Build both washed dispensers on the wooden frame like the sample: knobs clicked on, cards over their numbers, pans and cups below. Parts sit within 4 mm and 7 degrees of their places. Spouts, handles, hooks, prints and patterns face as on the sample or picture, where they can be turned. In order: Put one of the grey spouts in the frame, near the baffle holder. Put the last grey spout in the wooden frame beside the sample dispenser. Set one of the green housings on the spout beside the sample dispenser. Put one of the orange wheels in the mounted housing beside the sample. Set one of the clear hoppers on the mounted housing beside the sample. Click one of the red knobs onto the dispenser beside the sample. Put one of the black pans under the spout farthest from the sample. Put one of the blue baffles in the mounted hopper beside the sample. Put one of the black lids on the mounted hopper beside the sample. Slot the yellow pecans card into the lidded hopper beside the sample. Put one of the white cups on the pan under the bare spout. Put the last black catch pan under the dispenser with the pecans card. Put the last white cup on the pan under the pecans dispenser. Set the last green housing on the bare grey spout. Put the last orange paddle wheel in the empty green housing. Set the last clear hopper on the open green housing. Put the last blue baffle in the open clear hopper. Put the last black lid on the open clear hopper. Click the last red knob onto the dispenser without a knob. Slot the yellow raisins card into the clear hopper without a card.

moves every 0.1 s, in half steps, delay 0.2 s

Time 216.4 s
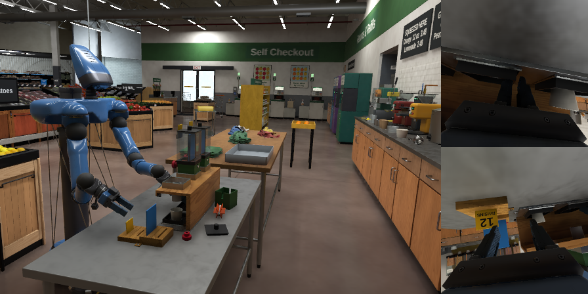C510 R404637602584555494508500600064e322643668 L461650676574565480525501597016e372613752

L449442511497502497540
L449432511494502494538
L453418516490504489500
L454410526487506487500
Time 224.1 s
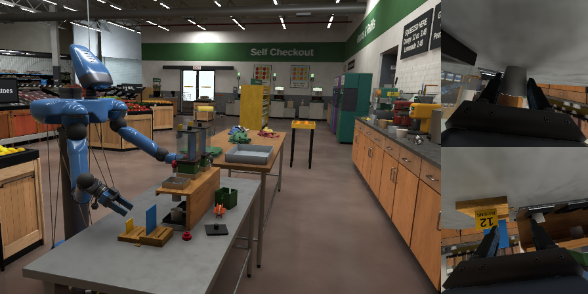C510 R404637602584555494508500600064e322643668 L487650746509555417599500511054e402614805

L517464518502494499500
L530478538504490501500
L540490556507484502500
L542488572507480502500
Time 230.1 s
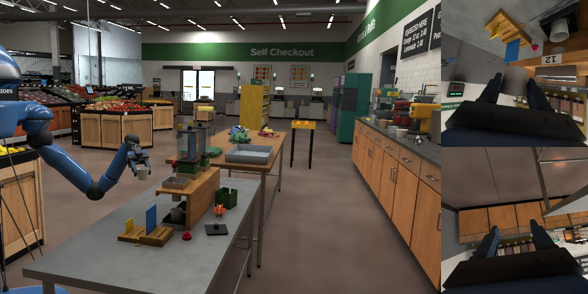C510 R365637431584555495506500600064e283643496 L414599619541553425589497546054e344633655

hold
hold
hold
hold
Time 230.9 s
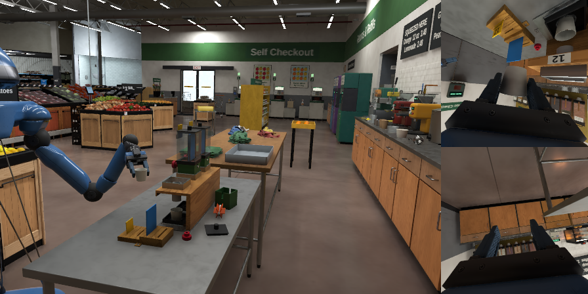C510 R364637429584555495506500600064e282643494 L414599617541553426588497547054e343633653

L524536547497482499500
L528546560497476497500
L532554572497472497500
L534560577495472497500
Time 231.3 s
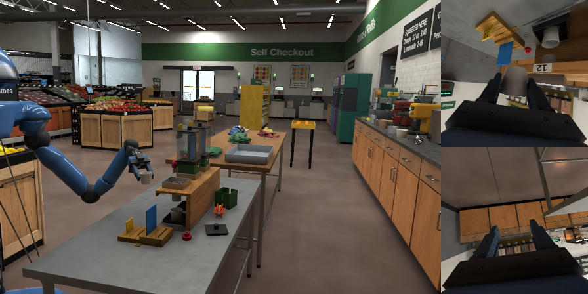C510 R364637429584555495506500600064e282643494 L418606625549551429583497556054e340636654

L534562579497470497500
L533562582497470497500
L532560580497470497500
L530560581499470496500
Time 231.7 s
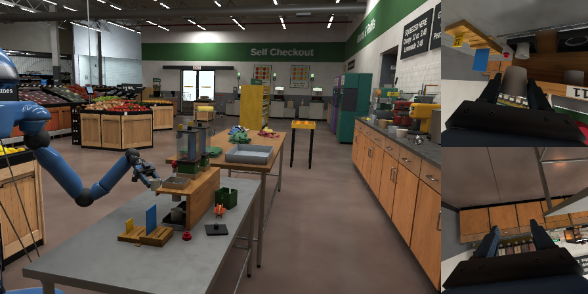C510 R364637429584555495506500600064e282643494 L426619642565547440569498573054e331642657

L528562579499470498500
L530558572499474498500
L535552562499476498500
L541538543499482498500
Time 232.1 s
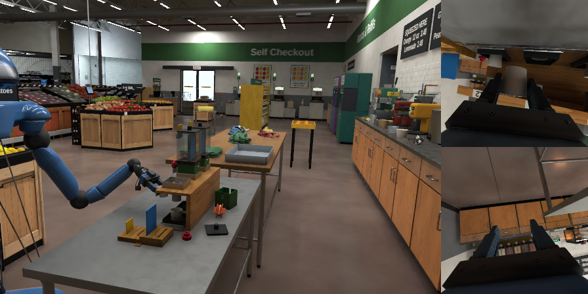C510 R364637429584555495506500600064e282643494 L432633660577545455551498586054e324646658

L545524523499488498500
L554512504
L561504488
L564498483500498500500
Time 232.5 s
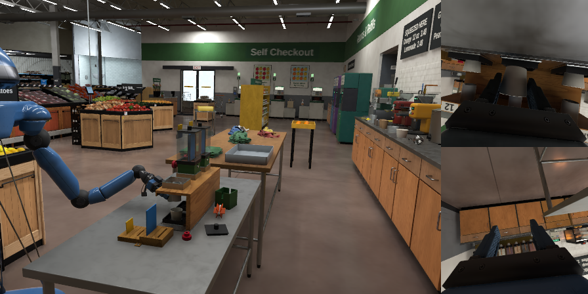C510 R364637429584555495506500600064e282643494 L442641668582544464541498591054e324645659

L560498485
L550498486
L535498491
L517500494
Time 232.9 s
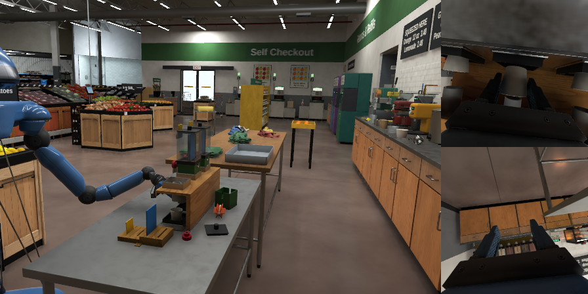C510 R364637429584555495506500600064e282643494 L457641664583544465540498591054e336638660

hold
hold
hold
hold
hold
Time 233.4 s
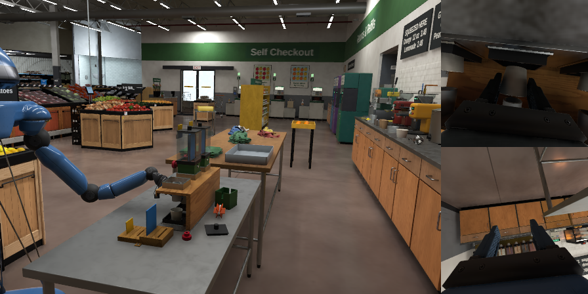C510 R364637429584555495506500600064e282643494 L459641664583544465540498592054e337637660

L500498500
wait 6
L501498502
hold
hold
hold
L504506499501500502500
L511512496502500506500
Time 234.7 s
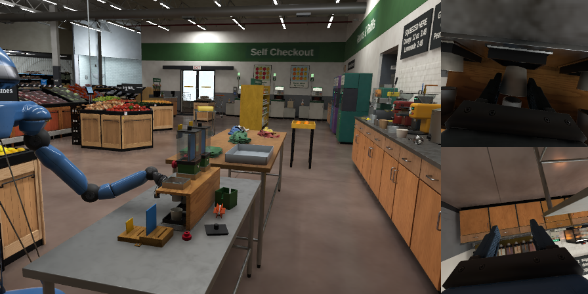C510 R364637429584555495506500600064e282643494 L459641664583544465540498592054e338637660

L518516496504500507500
L518516496505498509500
L513518496503498510500
L510516497503500510500
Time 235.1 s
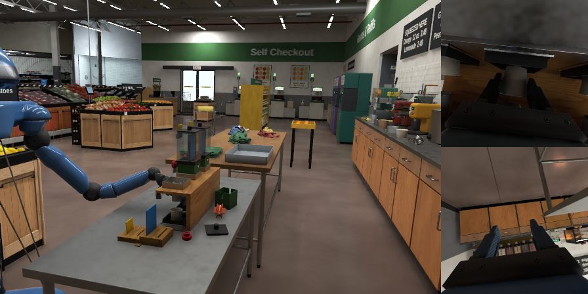C510 R364637429584555495506500600064e282643494 L462644663581548466540498592054e340635660

L506514498503500510500
L502510499501500508511
L500506500
L501502502501500502500
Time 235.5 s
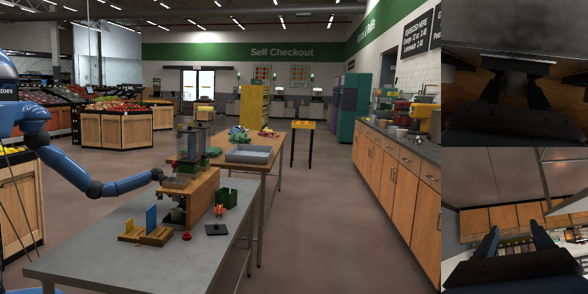C510 R364637429584555495506500600064e282643494 L464647663577555467540499592054e344632659

hold
hold
hold
R502498512500496500500 L487490504
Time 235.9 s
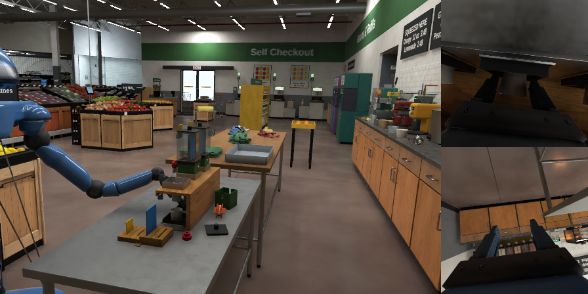C510 R364637429584555495506500600064e282643494 L464648663576556467540499592065e344631660

R506496525500492500500 L474480511
R510494543500486500500 L459472517
R513492559500478500500 L450464521
R517492577500472500500 L444460522
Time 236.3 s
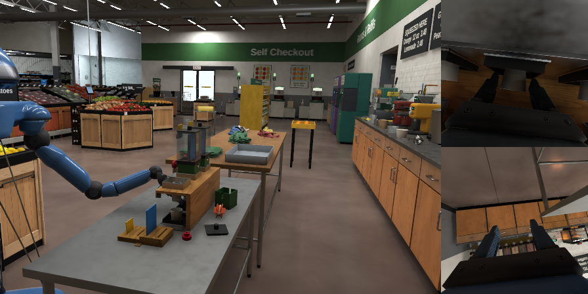C510 R365636433584555498502500600064e282643495 L460645664576556467540499592065e342633660

R518490589500468500500 L444458522
R518490593500466500500 L444462514500502500500
R515488592500466500500 L444468501498506501500
R511490580502470499500 L443478474498514501500
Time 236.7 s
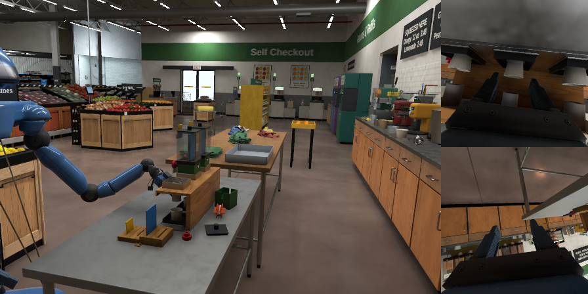C510 R369634450582555516481500598064e284644497 L448636669577556468540499592065e336637662

R509492566502476499500 L440488450498522501500
R505494547500482500500 L437494430498530501500
R502496531500488500500 L431498417500534500500
R501498516 L426500415500536500500
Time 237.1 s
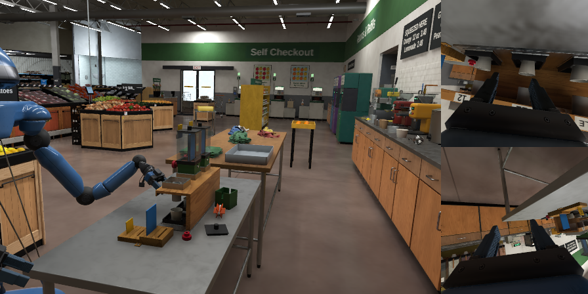C510 R371633467577555533461500592064e286645500 L435632662572555458550500586065e331641661

L427500419500534500500
L433500431500530500500
L442500445500526500500
L458500461500520500500
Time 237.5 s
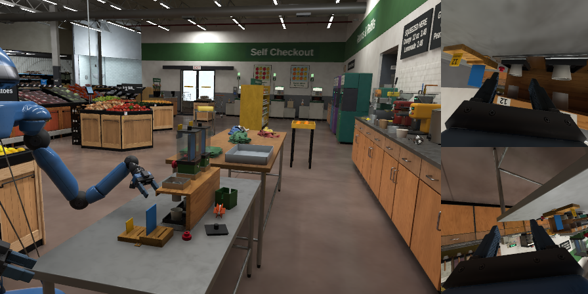C510 R372632470576555536458500591064e286645501 L418632643558555441572499570065e323647656

L472500473500514500500
L485500486
hold
hold
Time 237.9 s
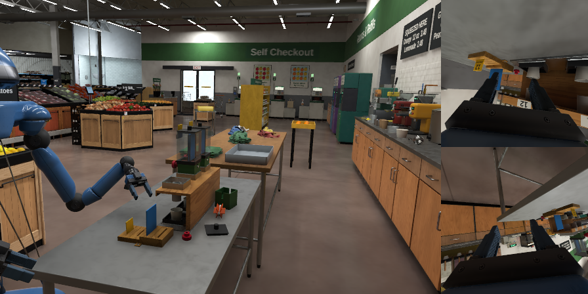C510 R372632470576555536458500591064e286645501 L411632637552556435578499562065e320648654

hold
R500496500 L501498502
R500490500e500492500 L501492502e503492501
R500482500e500482500 L500482500e500482500
R500474500e500474500 L500474500e500472500
